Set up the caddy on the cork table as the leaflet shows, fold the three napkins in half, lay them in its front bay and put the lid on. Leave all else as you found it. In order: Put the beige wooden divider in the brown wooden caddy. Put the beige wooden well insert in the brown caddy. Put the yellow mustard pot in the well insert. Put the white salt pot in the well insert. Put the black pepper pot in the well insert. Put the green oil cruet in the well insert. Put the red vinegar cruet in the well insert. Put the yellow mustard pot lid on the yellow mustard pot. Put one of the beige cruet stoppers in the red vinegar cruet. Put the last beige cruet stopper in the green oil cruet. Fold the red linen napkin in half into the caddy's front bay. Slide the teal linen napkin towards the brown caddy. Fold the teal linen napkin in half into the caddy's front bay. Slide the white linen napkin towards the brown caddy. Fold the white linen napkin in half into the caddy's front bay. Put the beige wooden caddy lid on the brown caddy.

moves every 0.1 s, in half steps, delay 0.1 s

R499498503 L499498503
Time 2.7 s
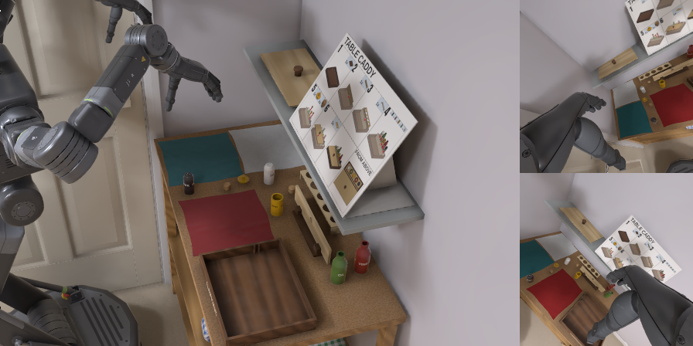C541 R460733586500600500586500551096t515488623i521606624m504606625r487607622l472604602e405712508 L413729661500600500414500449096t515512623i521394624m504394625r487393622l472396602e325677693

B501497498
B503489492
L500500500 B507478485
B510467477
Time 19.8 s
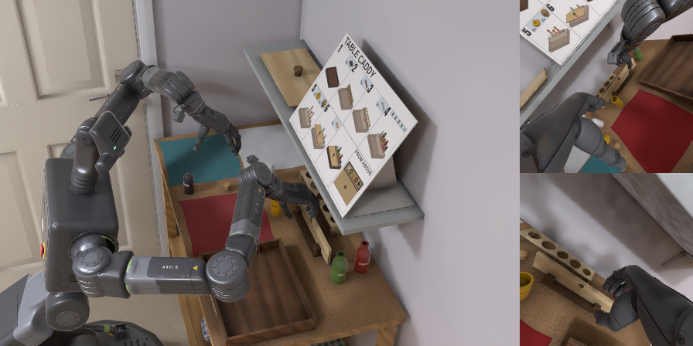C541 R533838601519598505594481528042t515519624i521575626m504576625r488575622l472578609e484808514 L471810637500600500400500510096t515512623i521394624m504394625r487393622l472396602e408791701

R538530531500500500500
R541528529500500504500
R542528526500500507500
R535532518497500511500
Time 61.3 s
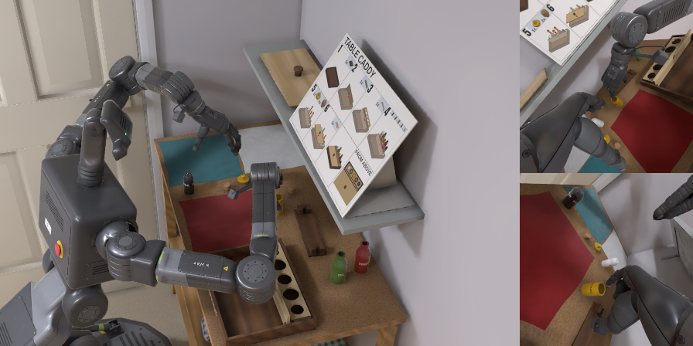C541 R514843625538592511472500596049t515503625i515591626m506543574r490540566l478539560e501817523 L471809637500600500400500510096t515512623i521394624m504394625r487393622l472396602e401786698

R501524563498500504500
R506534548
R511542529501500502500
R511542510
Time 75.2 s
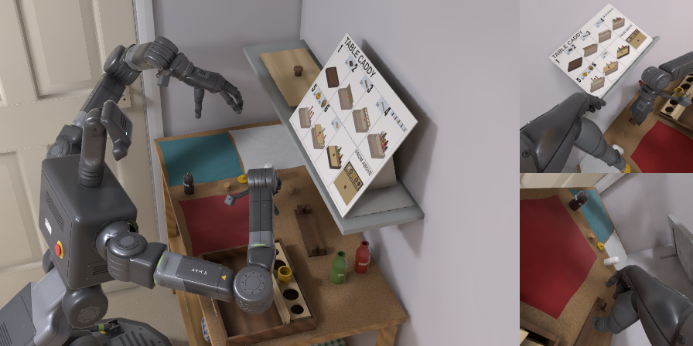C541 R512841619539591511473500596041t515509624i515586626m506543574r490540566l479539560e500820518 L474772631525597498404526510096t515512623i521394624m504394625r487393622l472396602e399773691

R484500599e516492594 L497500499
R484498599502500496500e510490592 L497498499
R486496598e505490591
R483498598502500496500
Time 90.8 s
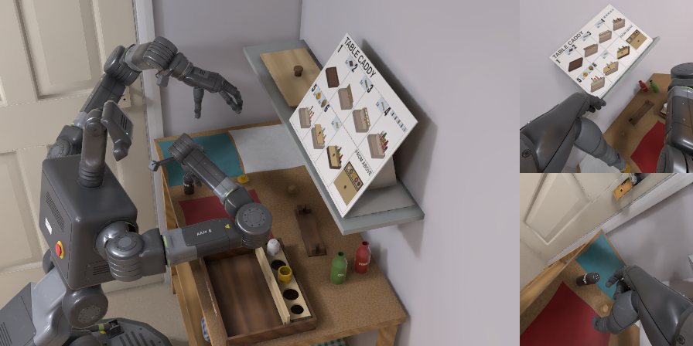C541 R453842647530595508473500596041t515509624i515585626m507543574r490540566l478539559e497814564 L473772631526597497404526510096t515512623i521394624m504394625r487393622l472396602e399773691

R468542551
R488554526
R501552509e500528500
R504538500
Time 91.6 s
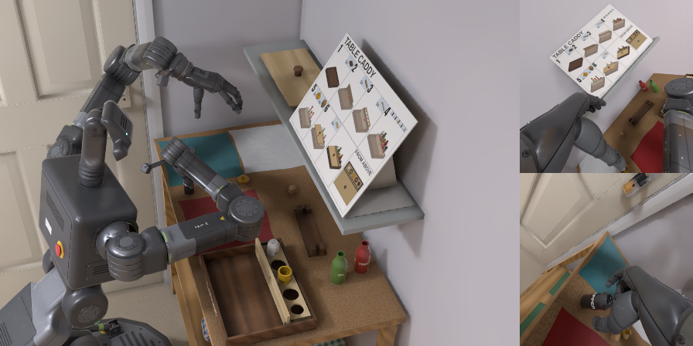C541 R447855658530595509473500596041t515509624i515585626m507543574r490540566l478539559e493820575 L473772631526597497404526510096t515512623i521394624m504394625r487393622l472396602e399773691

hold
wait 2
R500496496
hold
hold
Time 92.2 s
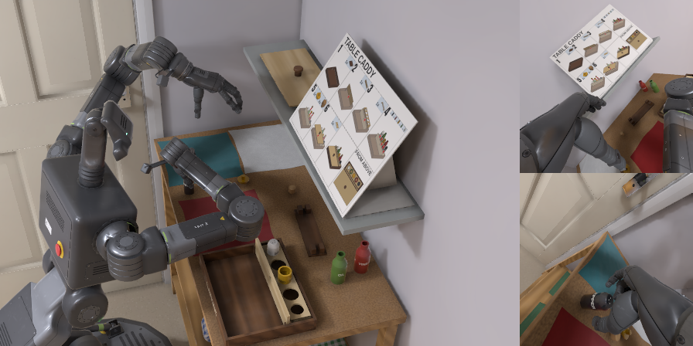C541 R447855658530595509473500596041t515509624i515585626m507543574r490540566l478539559e493820575 L473772631526597497404526510096t515512623i521394624m504394625r487393622l472396602e399773691

hold
Rt500504500i500498500
Rt500506500i500496500
Ri500496500
Rt500504500i500495500
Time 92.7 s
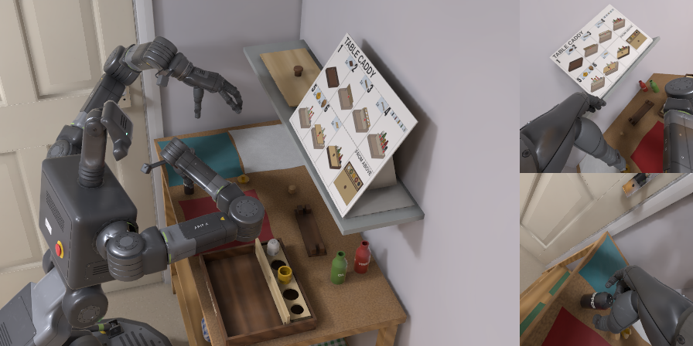C541 R447855658530595509473500596034t515513624i515582626m507543574r490540566l478539559e493820575 L473772631526597497404526510096t515512623i521394624m504394625r487393622l472396602e399773691

Rt500503500i500495500
Rt500503500i500495500
Rt500503500i499495500
Rt500504500i499495500
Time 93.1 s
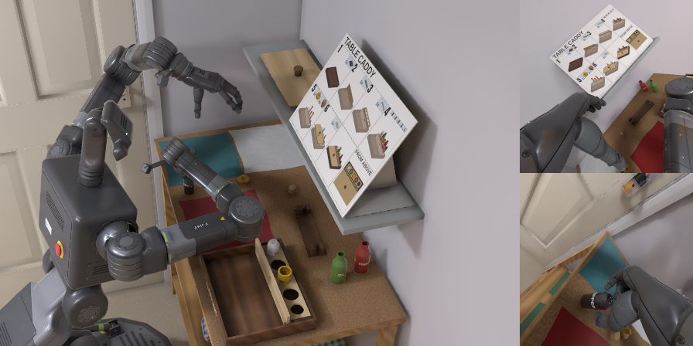C541 R447855658530595509473500596028t515516624i515577626m507543574r490540566l478539559e493820575 L473772631526597497404526510096t515512623i521394624m504394625r487393622l472396602e399773691

Rt500504500i500495500
Rt500504500i500494500
Rt500504500i500494500
Rt500504500i500494500
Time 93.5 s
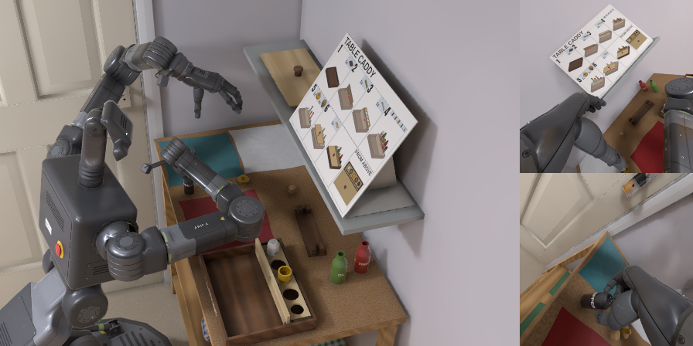C541 R447855658530595509473500596020t515521624i515569626m507543574r490540566l478539559e493820575 L473772631526597497404526510096t515512623i521394624m504394625r487393622l472396602e399773691

Rt500504500i500494500
Ri501495499
Rt501511498i502488497m500500498r500500498l501500498
Rt502519495i503482494m500500497r500500497
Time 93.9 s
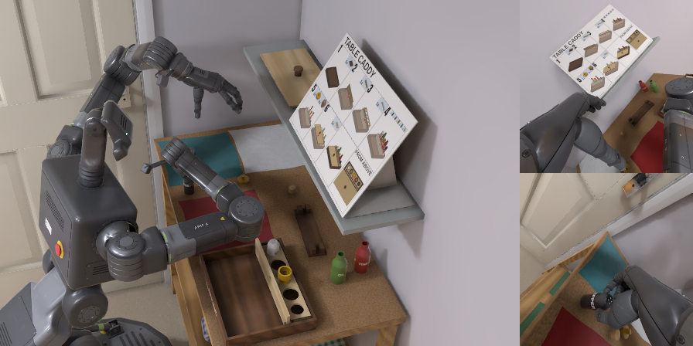C541 R447855658530595509473500596018t515522625i515566626m507543573r490540566l478539559e493820575 L473772631526597497404526510096t515512623i521394624m504394625r487393622l472396602e399773691

Rt502521494i503481493m500500497l501500497
Rt502522494i503479493m500500497r500500497
Rm500500497r500500497l500500498
Rm500500497l500500498
Rm500500497r500500497l500501498
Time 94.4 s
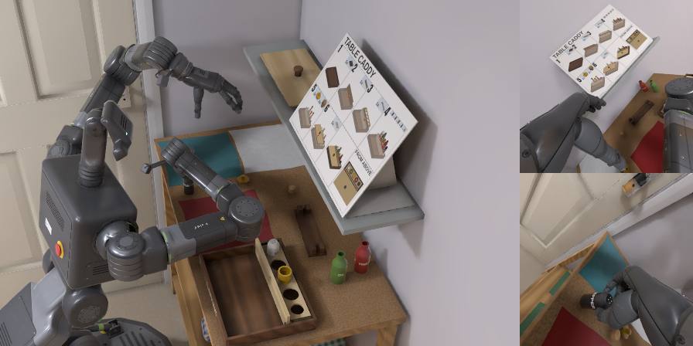C541 R447855658530595509473500596016t515523624i516566625m507543568r491540561l479539555e493820575 L473772631526597497404526510096t515512623i521394624m504394625r487393622l472396602e399773691

hold
R501490497m500500497r499500497l500501498
R501472494
R508462479
R518466456m500501498r500501499l500501498
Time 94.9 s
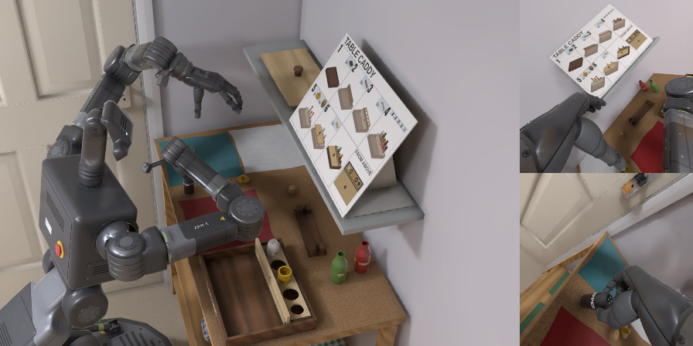C541 R447852658530595509473500596016t515524624i516566625m507543565r490540558l478541552e494818574 L473772632526597497404526510096t515512623i521394624m504394625r487393622l472396602e399773691

R528476435
R535484424
R538488420m500501499r500501499
R538492420
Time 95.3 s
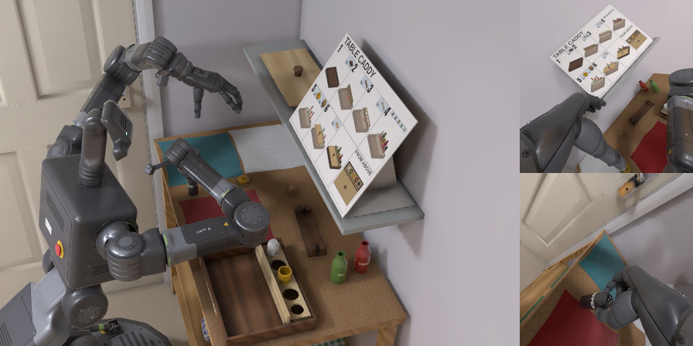C541 R453848646530595509472499596017t515524624i515566625m507544563r490541557l478542551e499818560 L473772631526597497404526510096t515512623i521394624m504394625r487393622l472396602e399773691

R538492420e519498408
R538492420r500502499
R537490419
R537490419
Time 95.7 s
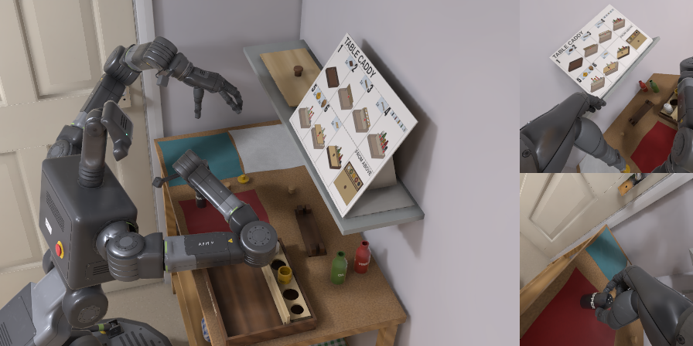C541 R461847631531595509473499596017t515524624i515566625m507545562r490543556l478542551e502818542 L473772631526597497404526510096t515512623i521394624m504394625r487393622l472396602e399773691

R537488423
R541484425
R542478427
R542474427
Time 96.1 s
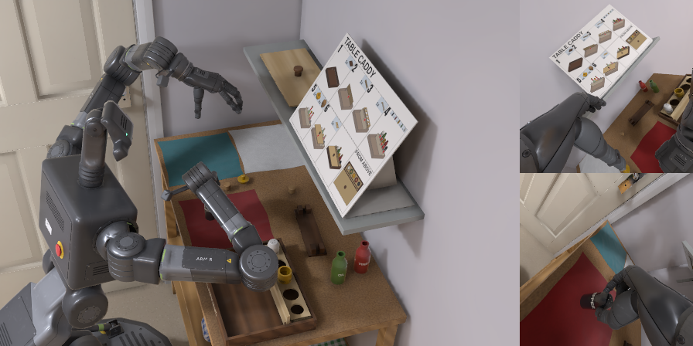C541 R469845615530595509473499596017t515524624i515566625m507545562r490543556l478542551e501818522 L474772631526597497404526510096t515512623i521394624m504394625r487393622l472396602e399773691

R540472428
R543472429e467490405
R543474429e461490407
R543474429
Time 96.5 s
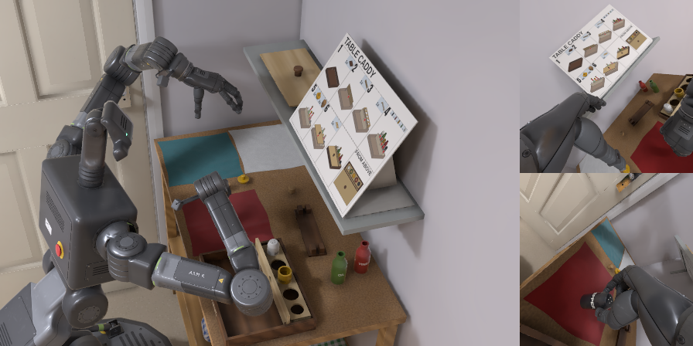C541 R477840601530595509472500596017t515524624i515566625m507545562r490543556l478542551e495817503 L474772631526597497404526510096t515512623i521394624m504394625r487393622l472396602e399773691

R542476427
R541482425
R539488426
R540490424
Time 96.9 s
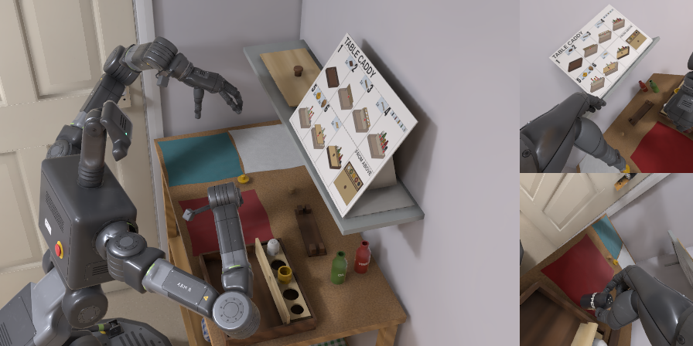C541 R485836589530595509472499596017t515524624i515566625m507545562r490543556l478542551e488817490 L474772631526597497404526510096t515512623i521394624m504394625r487393622l472396602e399773691

R540490424
R540488424
R540488424
R540490424
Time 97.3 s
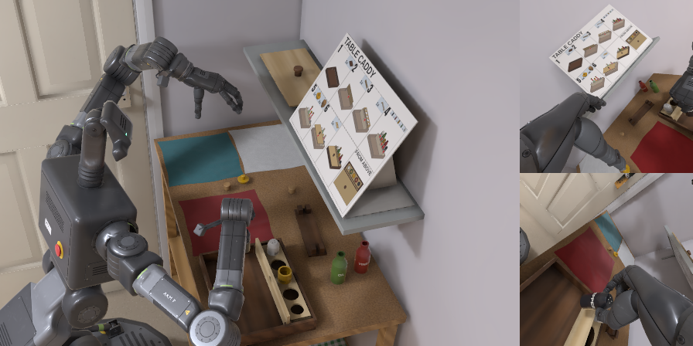C541 R494835572530595509472499596017t515524624i515566625m507545562r490543556l478542551e473816474 L474772631526597497404526510096t515512623i521394624m504394625r487393622l472396602e399773691

R538490425
R538490425
R540490424
R540490424499500498500
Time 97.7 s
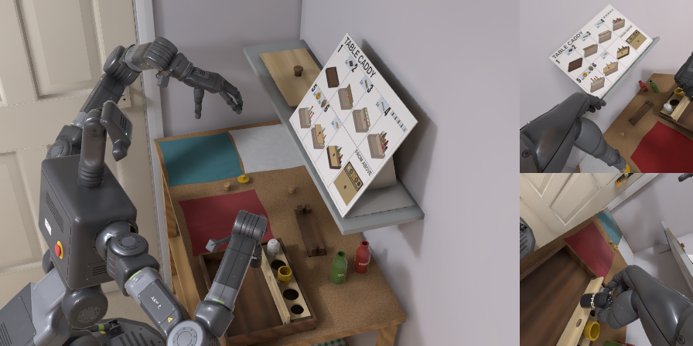C541 R502833557530595509472499596017t515524624i515566625m507545562r490543556l478542551e463814467 L474772631526597497404526510096t515512623i521394624m504394625r487393622l472396602e399773691

R545492428
R554494436
R563496442
R567496444
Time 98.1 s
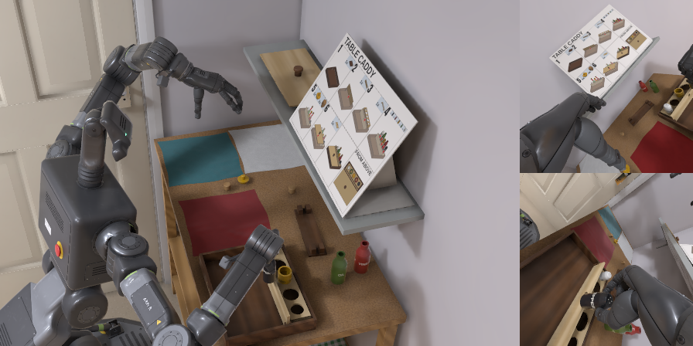C541 R512832544531595509472500596017t515524624i515566625m507545562r490543556l478542551e459814465 L474772631526597497404526510096t515512623i521394624m504394625r487393622l472396602e399773691

R563498447
R559504451
R547518462
R527538479
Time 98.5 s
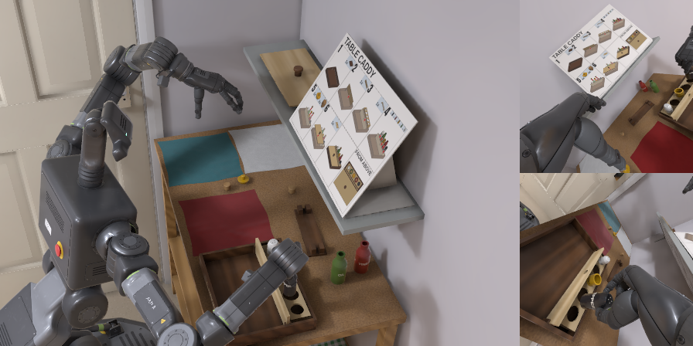C541 R525833533530595509472499596017t515524624i515566625m507545562r490543556l478542551e462814467 L474772631526597497404526510096t515512623i521394624m504394625r487393622l472396602e399773691

R507548493
R497542499
R496524500
hold
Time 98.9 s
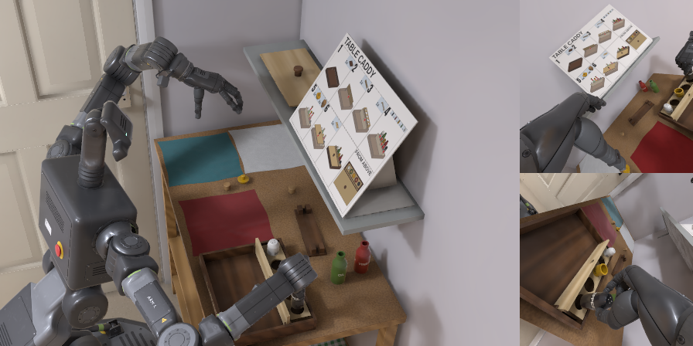C541 R528842532531595509472500596017t515524624i515566625m507545562r490543556l478542551e460814465 L474772631526597497404526510096t515512623i521394624m504394625r487393622l472396602e399773691

R498500501
hold
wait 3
R495496503
hold
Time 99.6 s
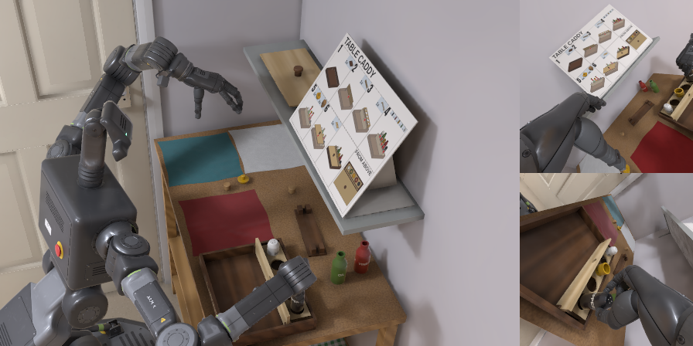C541 R528843532531595509472500596017t515524624i515566625m507545562r490543556l478542551e460814465 L474772631526597497404526510096t515512623i521394624m504394625r487393622l472396602e399773691

hold
R497496502
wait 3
R500498500
R501500497
R501504497498500501500
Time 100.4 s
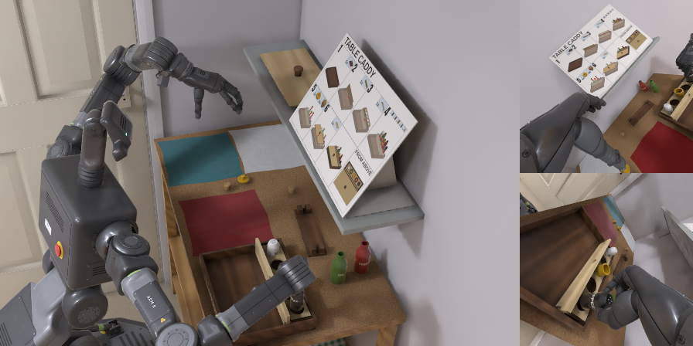C541 R528843532531595509472500596017t515524624i515566625m507545562r490543556l478542551e460814465 L474772631526597497404526510096t515512623i521394624m504394625r487393622l472396602e399773691

R499504498
R498506501
R497506502
R496508500
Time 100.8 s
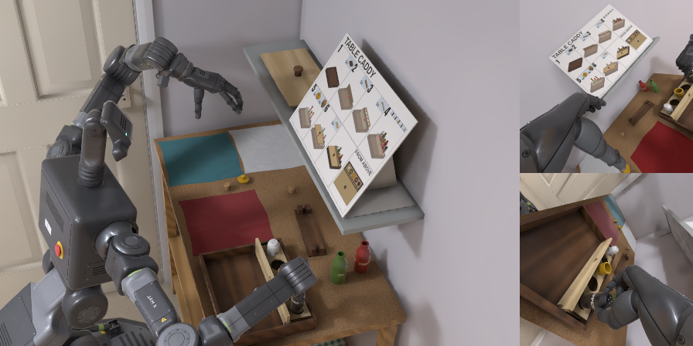C541 R528844532530595508472500596017t515524624i515566625m507545562r490543556l478542551e460814465 L474772631526597497404526510096t515512623i521394624m504394625r487393622l472396602e399773691

R497508499e498506497
R497510499
R498508501
R497510502
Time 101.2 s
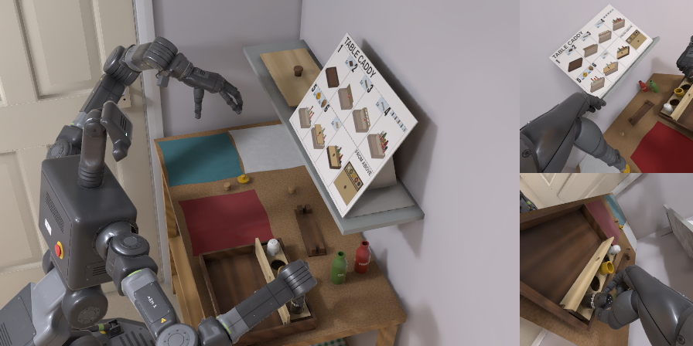C541 R528847532530595508472500596017t515524624i515566625m507545562r490543556l478542551e460815465 L474772631526597497404526510096t515512623i521394624m504394625r487393622l472396602e399773691

R497510502
R498510501
R497508499
R497508499
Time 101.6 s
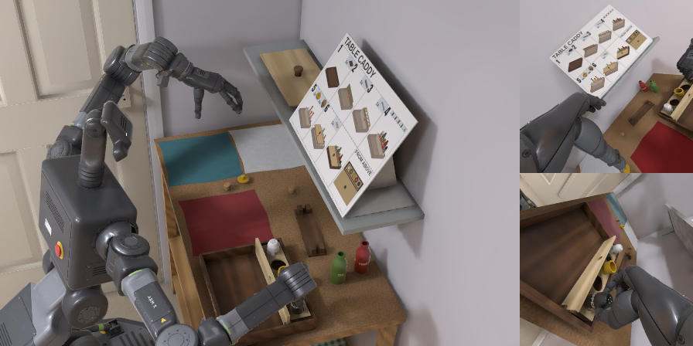C541 R528849532530595508472500596017t515524624i515566625m507545562r490543556l478542551e459814465 L474772631526597497404526510096t515512623i521394624m504394625r487393622l472396602e399773691

R497508499
R498508501
R498508501
R497506502
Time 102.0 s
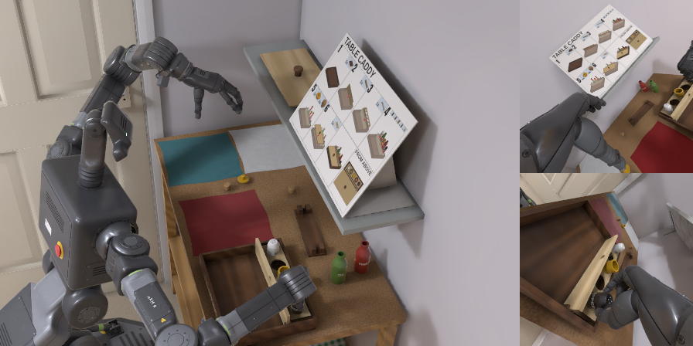C541 R528851532530595508472500596017t515524624i515566625m507545562r490543556l478542551e459814465 L474772631526597497404526510096t515512623i521394624m504394625r487393622l472396602e399773691

R496506500
Rt503521494i502480494
R497502499
R498502501
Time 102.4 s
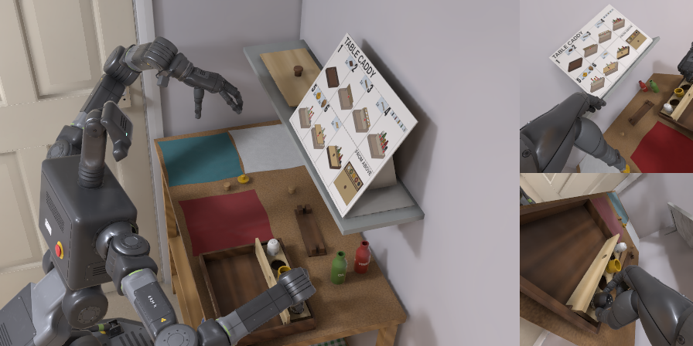C541 R528853532530595508472500596017t516524624i515566626m507545562r490543556l478542551e459814465 L474772631526597497404526510096t515512623i521394624m504394625r487393622l472396602e399773691

R498502501
R498496501
hold
hold
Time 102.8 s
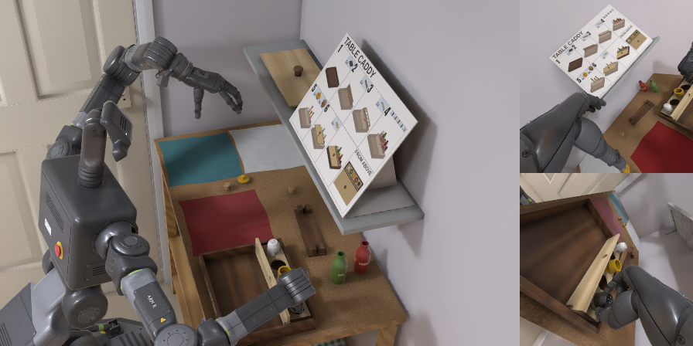C541 R528853532530595508472500596017t517524624i515567626m507545562r490543556l478542551e459814465 L474772631526597497404526510096t515512623i521394624m504394625r487393622l472396602e399773691

hold
hold
Rt500520495i504478493
Rt500515496i503484495
Rt500505499i501494499
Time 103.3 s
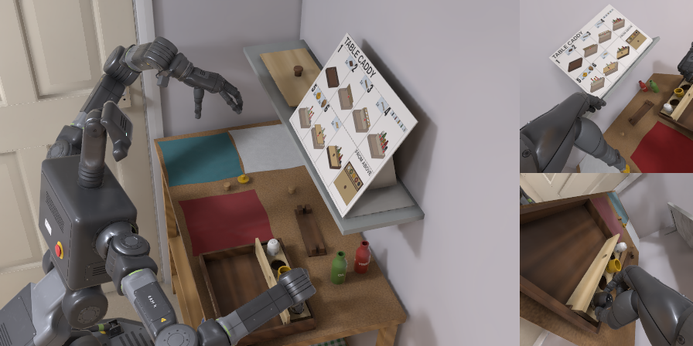C541 R528853532530595508472500596017t517524624i515567626m507545562r490543556l478542551e459814465 L474772631526597497404526510096t515512623i521394624m504394625r487393622l472396602e399773691

Rt501500500i499501500
Rt500499500i499502500
Rt500499500i500502500
Rt500498500i500502500
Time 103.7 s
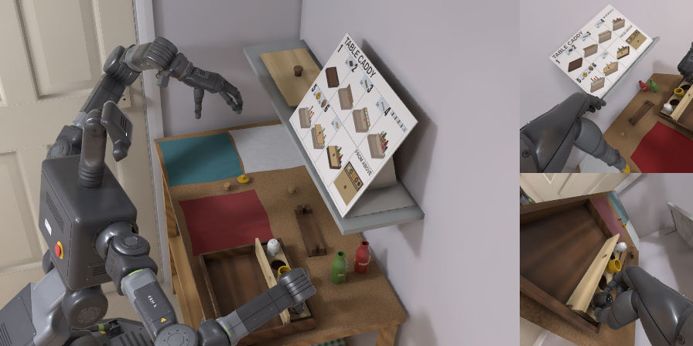C541 R528853532530595508472500596020t517522624i514569626m507545562r490543556l478542551e459814465 L474772631526597497404526510096t515512623i521394624m504394625r487393622l472396602e399773691

Rt500494500i501507500m500499502r500499501l500499501
Rt499489500i500511499m500499506r500499502
Rt498492500r500498506l500499504
Rt499497500m499500506r500499504l501499504
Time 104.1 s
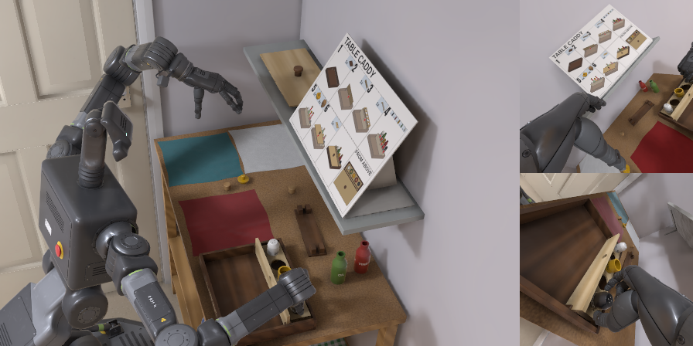C541 R528853532530595508472500596033t516513624i515579625m507544567r490542558l478541552e459814465 L474772631526597497404526510096t515512623i521394624m504394625r487393622l472396602e399773691

Rt499500500i500501500m499500506r500498506l501499506
Rr500499505
Rm500500503l500499504
Rl500500502
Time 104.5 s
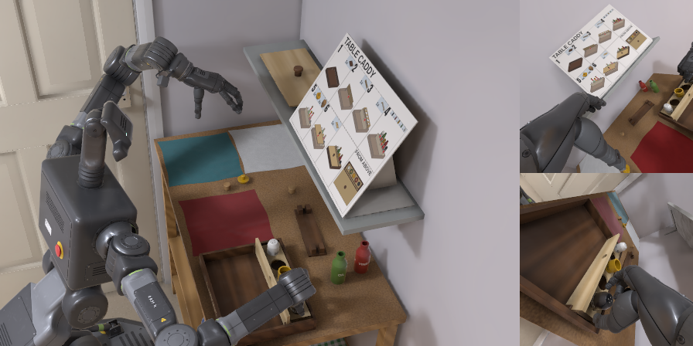C541 R528853532530595508472500596034t515513624i515580625m506544573r490540565l478539559e459814465 L474772631526597497404526510096t515512623i521394624m504394625r487393622l472396602e399773691

Rr500500501
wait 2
R498482501
R498466501
R500448504501502497500
R502444511501502494500
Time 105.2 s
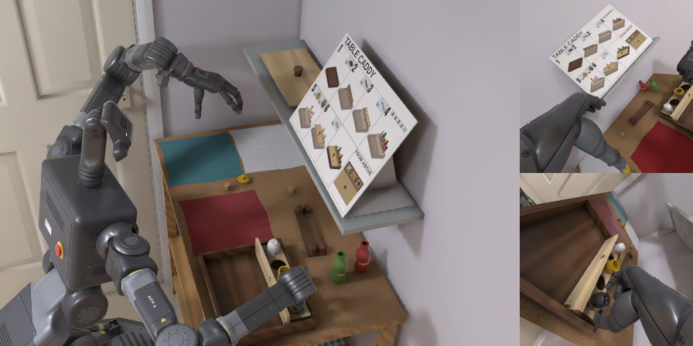C541 R528849532530595508472500596034t515513624i515580625m506544574r490540566l478539559e460814465 L474772631526597497404526510096t515512623i521394624m504394625r487393622l472396602e399773691

R511450529503500486500
R519464545506498480500
R526474557509500473500
R527478559510500470500
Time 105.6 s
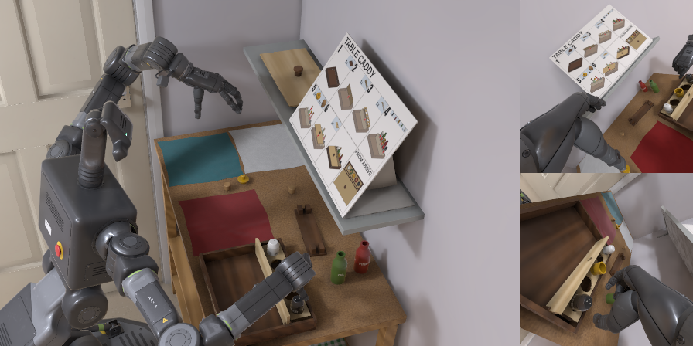C541 R530842536537592510473500596034t515513624i515580625m506544574r490540566l478539559e462815466 L474772631526597497404526510096t515512623i521394624m504394625r487393622l472396602e399773691

R530480559508500471500
R531486558506500475500
R536492558506500480500
R540498557504500483500
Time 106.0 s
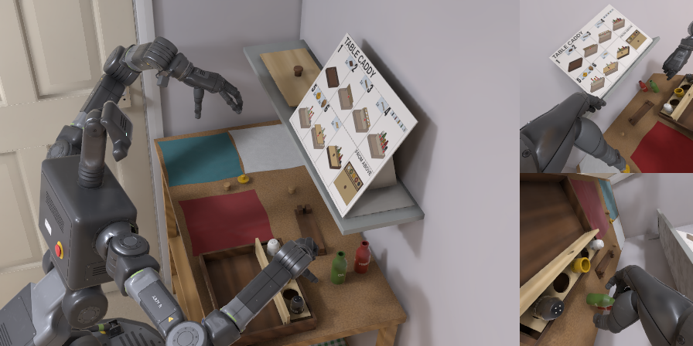C541 R537838548553583515473500596034t515513624i515580625m506544574r490540566l478539559e466816469 L474772631526597497404526510096t515512623i521394624m504394625r487393622l472396602e399773691

R544498555505500485500
R544500555503500486500
R544506548504500488500
R544514541504500491500
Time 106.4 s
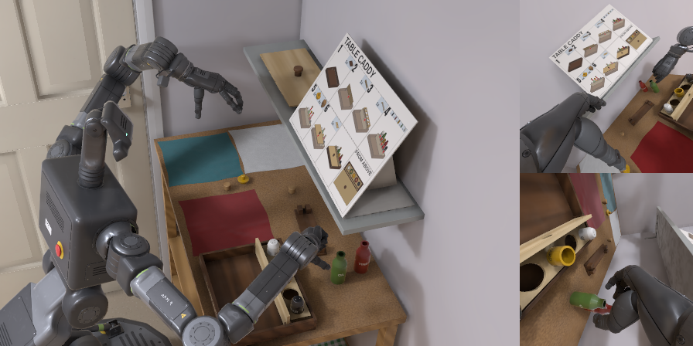C541 R547838560562576518473500596034t515513624i515580625m506544574r490540566l478539559e476819477 L474772631526597497404526510096t515512623i521394624m504394625r487393622l472396602e399773691

R543522527501500494500
R539528518
R531526512
R521518508e514500515
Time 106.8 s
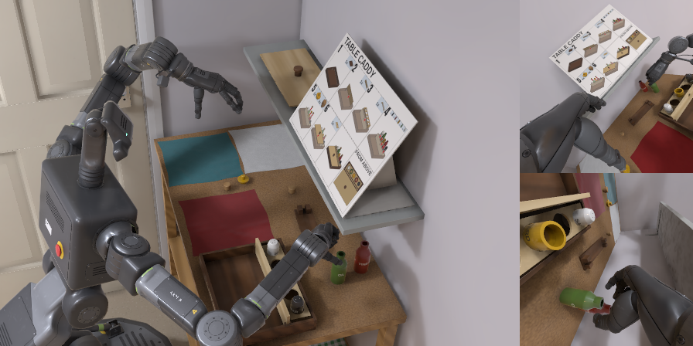C541 R556843565564575518473500596034t515513624i515580625m506544574r490540566l478539559e481822482 L474772631526597497404526510096t515512623i521394624m504394625r487393622l472396602e399773691

R509506504
hold
hold
hold
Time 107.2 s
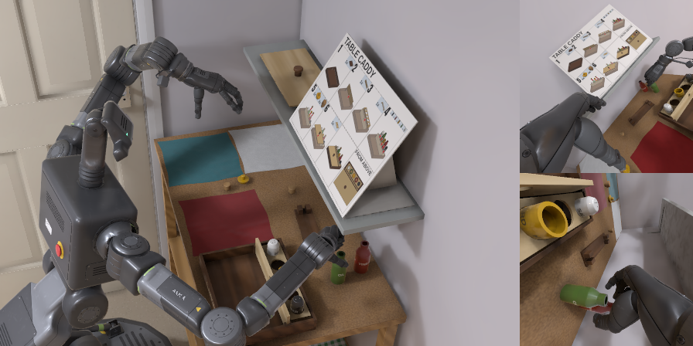C541 R558845566564574518473500596034t515513624i515580625m506544574r490540566l478539559e482822483 L474772631526597497404526510096t515512623i521394624m504394625r487393622l472396602e399773691

hold
Rt500505500i500495500
hold
Rt500505500i500495500
Rt500504500i500495500
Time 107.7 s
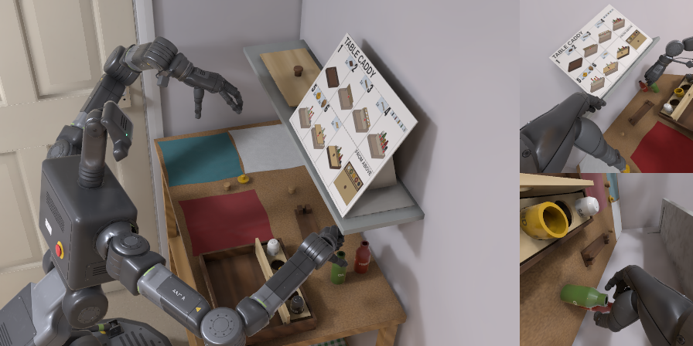C541 R558845566564574518473500596027t515517624i515576625m506544574r490540566l478539559e482822483 L474772631526597497404526510096t515512623i521394624m504394625r487393622l472396602e399773691

Rt500504500i500495500
Rt500504500i500495500
Rt500504500i500495500m500500501
Rt500504500i500495500
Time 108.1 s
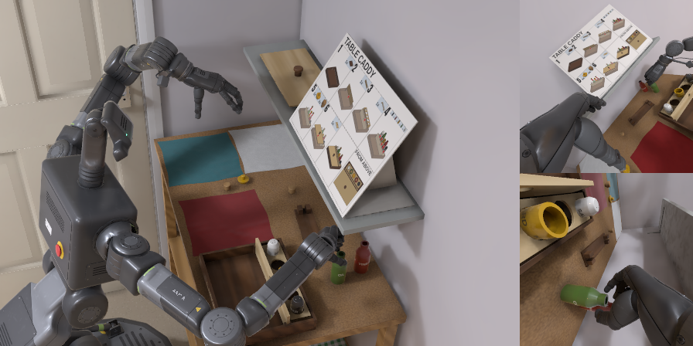C541 R558845566564574518473500596020t515522624i515570625m506544574r490540566l478539559e482822483 L474772631526597497404526510096t515512623i521394624m504394625r487393622l472396602e399773691

Rt500504500i500495500
Rt500504500i500495500
Rt499504500i500495500
Rt499504500i500495500
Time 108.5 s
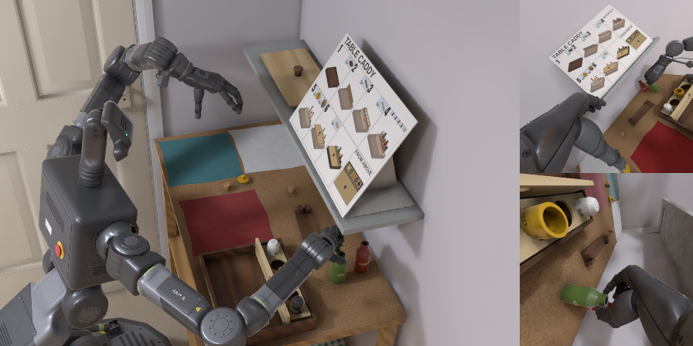C541 R558845566564574518473500596012t515527624i515565626m506544574r490540566l478539559e482822483 L474772631526597497404526510096t515512623i521394624m504394625r487393622l472396602e399773691

Rt500505500i500497500
Rt501504499i501495499
Rt501512496i502487495m500500497r500500498l500500498
Rt502520493i504478492r500500497l501500497
